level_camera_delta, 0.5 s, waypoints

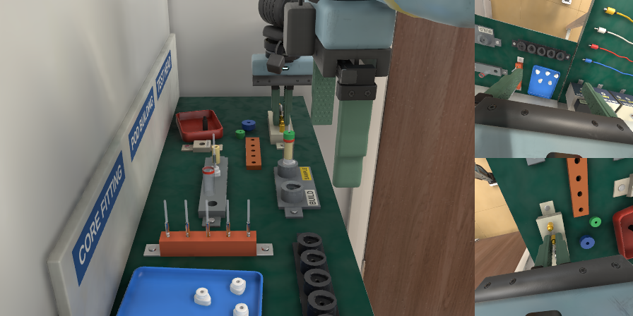R 80 368 879, 0 100 0, -100 0 0, 8. L 82 183 391, 0 100 0, 1 0 -100, 110. Base. Camera 1206, 0 46 89, 100 1 0

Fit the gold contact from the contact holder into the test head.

R499480499500500500516 L500500500 B500500500
